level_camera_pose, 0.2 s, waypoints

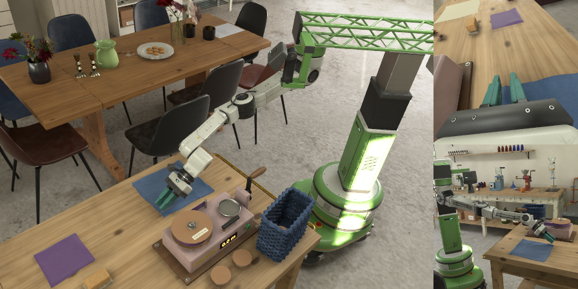R -153 1056 937, -63 57 -52, -64 0 77, 22. Camera 1966, 3 63 78, 100 -5 0
R462764484437557448436500577022

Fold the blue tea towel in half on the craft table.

R462768483436557448436499577025
